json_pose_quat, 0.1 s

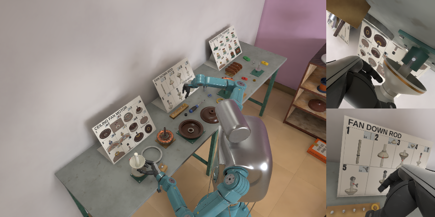R 369 -568 193, 27 19 -94, 37 -93 -7, 31, tips 15 15 124, 15 78 126, 6 44 75. L 602 41 113, 98 1 18, -2 100 5, 33, tips 15 -14 124, 15 -80 125, 6 -44 72. Base. Camera 292 901 1488, 12 -70 -70, -99 -13 -4
{"right": {"position": [0.369, -0.568, 0.193], "rotation": [0.067, -0.969, -0.181, -0.154], "gripper": 0.031, "thumb": [0.015, 0.015, 0.124], "index": [0.015, 0.078, 0.126], "middle": [0.006, 0.044, 0.075]}, "left": {"position": [0.602, 0.041, 0.113], "rotation": [0.769, 0.013, 0.639, 0.022], "gripper": 0.033, "thumb": [0.015, -0.014, 0.124], "index": [0.015, -0.080, 0.125], "middle": [0.006, -0.044, 0.072]}, "base": [0.000, 0.000, 0.000]}

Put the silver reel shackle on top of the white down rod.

{"right": {"position": [0.365, -0.602, 0.184], "rotation": [0.103, -0.977, -0.151, -0.109], "middle": [0.006, 0.044, 0.074]}, "left": {"position": [0.568, 0.040, 0.113], "gripper": 0.037, "thumb": [0.015, -0.011, 0.124], "index": [0.015, -0.082, 0.125], "middle": [0.006, -0.043, 0.074]}}
